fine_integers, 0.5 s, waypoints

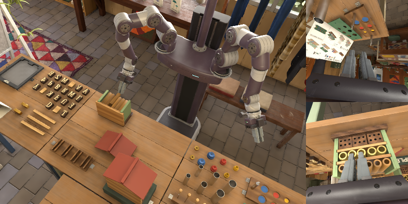R 359 -333 131, 61 2 -79, -3 100 0, 9. L 347 524 282, 50 58 -64, -76 65 1, 14. Base. Camera 1166 275 1352, -55 -25 -80, -49 87 6
35926,-33280,13145,-447,24864,102,942,34746,52379,28203,-9621,21043,4548,1380,0,0,0

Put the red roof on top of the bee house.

38607,-33152,13145,-570,24743,76,971,34801,52434,28163,-9626,21049,4542,1380,49,-4,0
